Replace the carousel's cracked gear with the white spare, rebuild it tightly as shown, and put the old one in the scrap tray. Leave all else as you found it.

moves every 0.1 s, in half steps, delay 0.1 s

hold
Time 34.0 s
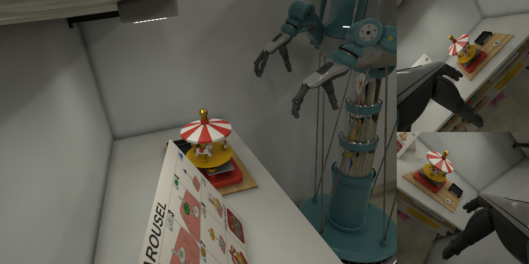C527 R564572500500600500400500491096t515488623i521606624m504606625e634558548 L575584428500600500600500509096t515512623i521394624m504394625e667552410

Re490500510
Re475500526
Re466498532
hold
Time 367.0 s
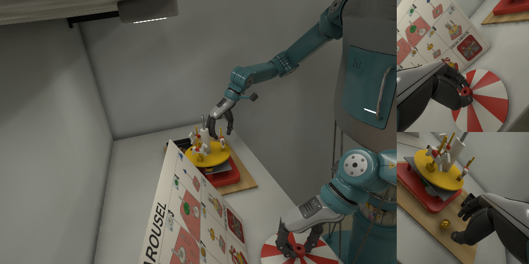C527 R508619475500600500404500472038t515520624i524573626m506573625e584575533 L537627347500600500600500503018t515470624i524437625m506438625e606547299

L499466504
L496446518
L495432537500502500500
L491422555500504500500e470482507
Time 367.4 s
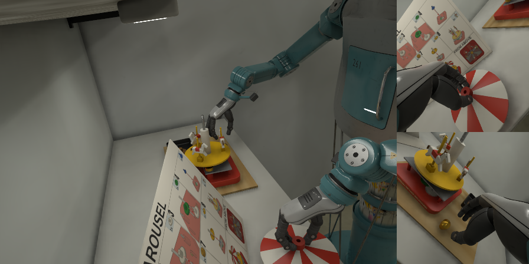C527 R508619475500600500404500472038t515520624i524573626m506573625e584575533 L537621349500600500600500503017t515470624i524438625m506438625e606544299

L488418569500504500500e455482515
L488416575500504500500
L488418575499504499500
L488418575499506499500
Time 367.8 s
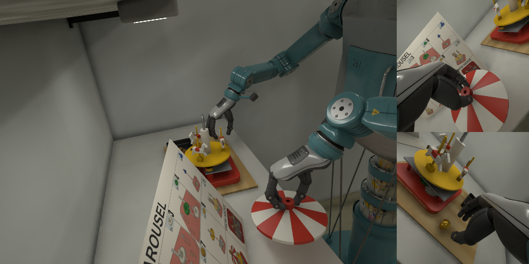C527 R508619475500600500404500472038t515520624i524573626m506573625e584574533 L535606360500600500600500501017t515470624i524438625m506438625e598541301

L488416575500506500500
L488416575e433472543
L484418577500504500500e430462549
L475424579500506500500
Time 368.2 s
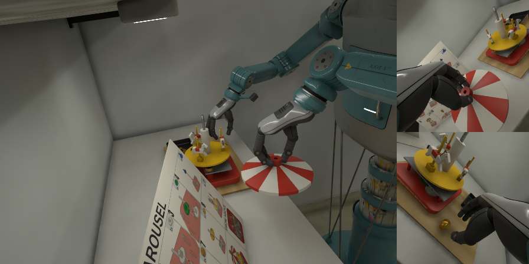C527 R508619475500600500404500472038t515520624i524573626m506573625e584575533 L532586378500600500600500497017t515470624i524438625m506438625e585537309

L468432584
L460444587500504500500
L450456588500506500500
L440468587500506500500
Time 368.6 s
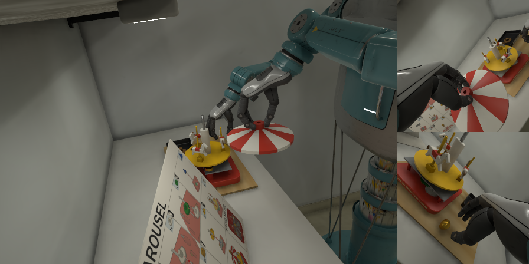C527 R508619475500600500404500472038t515520624i524573626m506573625e584575533 L527573394500600500600500494017t515470624i524438625m506438625e570530324

L433478586501504501500e456484585
L429486587501504501500e463486587
L427494586501506501500e467490594
L426496584
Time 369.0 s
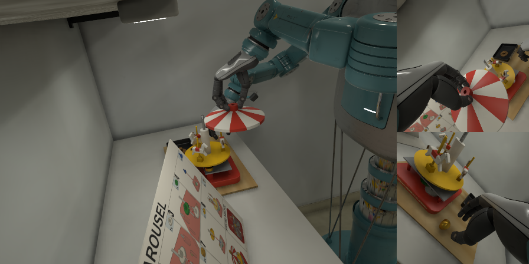C527 R508619475500600500404500472038t515520624i524573626m506573625e584574533 L513566415501600500599499490017t515470624i524438625m506438625e560527343

L426496581500504503500
L433498574500504503500
L443502561500504503500
L464512537
